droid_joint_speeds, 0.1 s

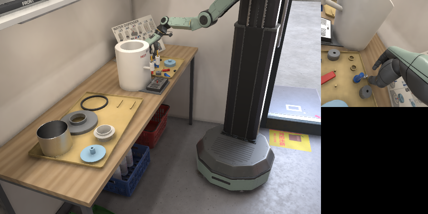R joints 100 36 47 41 -68 -75, 105 -660 882, 8 -5 -100, 81 -57 9, 13, tips 19 33 149, 21 79 150, 8 52 89, -13 48 80. Torso joints 772. Base. Camera 1676 371 1683, -71 -44 -55, -50 86 -4

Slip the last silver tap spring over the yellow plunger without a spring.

[0.00, 0.09, -0.34, 0.08, 0.18, -0.18, 0.89, 0.000, 0.000, 0.000, 0.000, 0.000, 0.000, 0.000, 0.000, 0.000, 0.000, 0.000, 0.000, 0.000, 0.000, 0.000, 0.00]
